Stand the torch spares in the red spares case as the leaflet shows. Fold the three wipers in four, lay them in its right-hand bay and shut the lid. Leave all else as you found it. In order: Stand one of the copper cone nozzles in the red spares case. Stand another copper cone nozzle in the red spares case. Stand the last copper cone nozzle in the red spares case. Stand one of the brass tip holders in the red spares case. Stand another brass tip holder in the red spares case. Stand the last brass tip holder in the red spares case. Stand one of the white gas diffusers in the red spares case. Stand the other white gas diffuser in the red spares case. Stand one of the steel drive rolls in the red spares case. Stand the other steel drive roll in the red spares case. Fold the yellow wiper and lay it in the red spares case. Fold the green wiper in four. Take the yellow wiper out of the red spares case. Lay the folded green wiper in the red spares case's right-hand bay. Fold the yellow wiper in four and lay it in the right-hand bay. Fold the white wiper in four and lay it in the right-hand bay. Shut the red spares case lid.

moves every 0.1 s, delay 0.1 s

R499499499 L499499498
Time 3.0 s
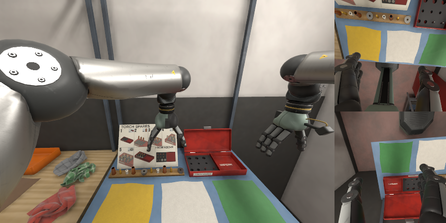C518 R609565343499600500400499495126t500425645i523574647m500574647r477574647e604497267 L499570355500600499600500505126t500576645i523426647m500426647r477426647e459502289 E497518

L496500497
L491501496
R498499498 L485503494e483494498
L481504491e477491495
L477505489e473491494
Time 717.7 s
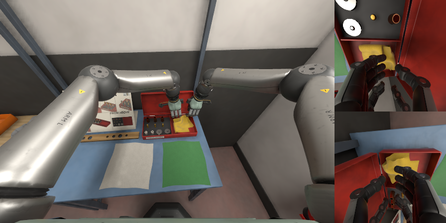C545 R538636386481596519509521403020t500480645i523518647m500518646r477518647e592539315 L514636384516596522490479597020t500520645i523482646m500482646r477482647e450542320 E500545

R504489486498500499500 L496490485498500501500
R504491486497500499500 L496490485497500501500
R504493486497500498500 L495492486497500501500
R504493487498501498500 L496494486497500501500
R503494488498501499500 L496495487
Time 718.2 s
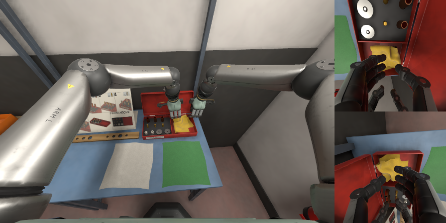C545 R541631379484598515509517402020t500480645i523518647m500518646r477518647e596535312 L513632377514598517491484598020t500520645i523482646m500482646r477482647e447538320 E500545

R503495489498500499500 L497495489498500501500
R502497493 L498497493
L499499496
hold
hold
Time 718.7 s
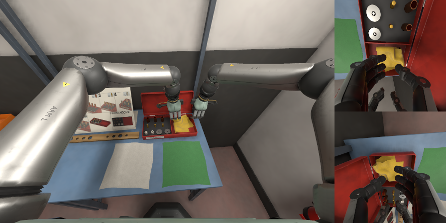C545 R542630377485598514509515402020t500480645i523518647m500518646r477518647e597534311 L512631374513598516491485599020t500520645i523482646m500482646r477482647e446537320 E500545

R498500498499500499500 L497499497
R497501498498500499500 L496499494499500500500
R497503499498500499500 L494498491
R497505500498500499500 L492498489499499501500
R496506499497500498500 L491497487499499501500
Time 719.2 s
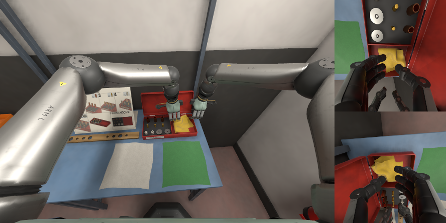C545 R541632377486598510509512401020t500480645i523518647m500518646r477518647e594535313 L510631371512598514491487599020t500520645i523482646m500482646r477482647e443537320 E500545

R496507499497500498500 L490497485498500501500
R496508500496500498500 L488497483498500502500
R495509500496500497500 L487497481498500502500
R495510500496500497500 L487497480498500501500
R495510499495500497500 L486497480497499501500e489494498
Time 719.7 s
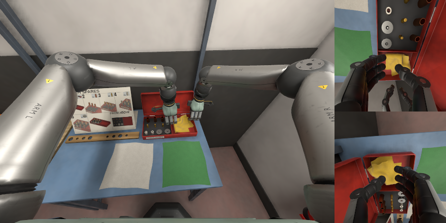C545 R539637377490600503510504401020t500480645i523518647m500518646r477518647e586538317 L504629361509599511491490599020t500520645i523482646m500482646r477482647e436534319 E500545

R495510499495500497500 L486497479497500502500
R495510500496500497500 L487497479498500502500
R495510500496500497500 L489499479498500502500
R495510500496500497500 L492501478497500502500
R495510499496500498500 L494503477
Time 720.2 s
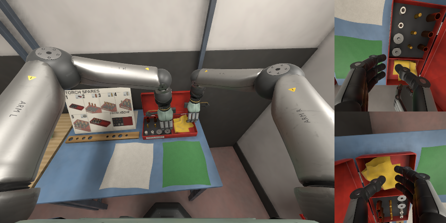C545 R537643377496600494510494401020t500480645i523518647m500518646r477518647e574543321 L498629350506600507491494599020t500520645i523482646m500482646r477482647e431532318 E500545

R496511499496500498500 L495504477498500501500
R496511499496500498500 L496504477498500502500
R496512499497500498500 L497504476498500502500
R496513499497500498500 L497505477
R496514499497500499500 L496505477498500501500
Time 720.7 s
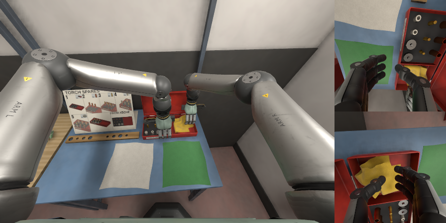C545 R535651378499599486509486401020t500480645i523518647m500518646r477518647e562549322 L496632338504600504491496600020t500520645i523482646m500482646r477482647e428533318 E500545

R496514499497500499500 L496505477498500502500
R497513498497500498500 L496504477
R498511498498500499500 L497504479499500501500
R498510498498500499500 L498504481498499501500e501502501
R498508498498500499500 L499503484e503499500
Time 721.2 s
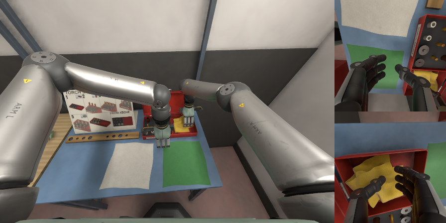C545 R534658378501598481509481402020t500480645i523518647m500518646r477518647e551559322 L494635327501600501490499600020t500520645i523482646m500482646r477482647e427534318 E500545

R497506498 L498502487499500501500e501501500
R499505498499500499500 L498501490e499504501
R500503498 L499501492e499503501
L500501495499500500500e501500500
R501500497500500500500 Le501500500
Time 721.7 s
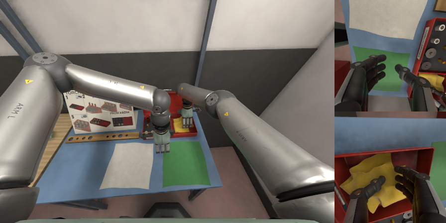C545 R533661378502598479509479403020t500480645i523518647m500518646r477518647e545563321 L494636322500600500490500600020t500520645i523482646m500482646r477482647e428534318 E500545

hold
hold
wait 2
R501499496 L500499499
R502499495 L501499499
hold
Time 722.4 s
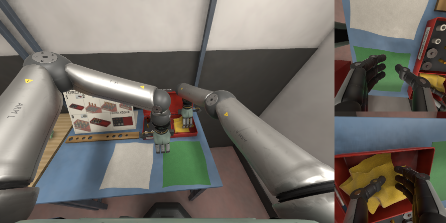C545 R533661378502598479509478403020t500480645i523518647m500518646r477518647e546563321 L494636322500600499490501600020t500520645i523482646m500482646r477482647e428534318 E500545

hold
L500499499
hold
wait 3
R501500496
hold
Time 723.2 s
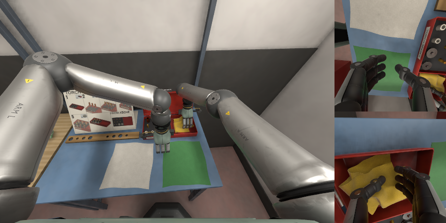C545 R533661378502598479509479403020t500480645i523518647m500518646r477518647e546563321 L494635322500600499490501600020t500520645i523482646m500482646r477482647e428534318 E500545

R501500497
R500500497
hold
hold
R501500496
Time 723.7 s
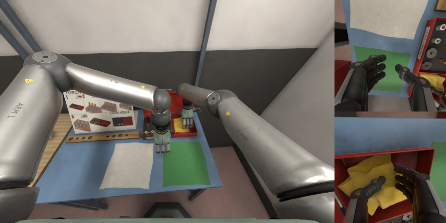C545 R533661378502598479509479403020t500481645i523518647m500518646r477518647e546563321 L494635322500600499490501600020t500520645i523482646m500482646r477482647e428534318 E500545

hold
R500500495
R500500494
R500499494
R500499493
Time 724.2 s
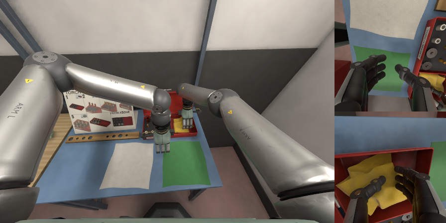C545 R533661376502598479509479403020t500481645i523518647m500518646r477518647e548562321 L494635322500600499490501600020t500520645i523482646m500482646r477482647e428534318 E500545

R500499493t500499501
R500499492
R500499492
R500499492t500499500
R499500492t500499500
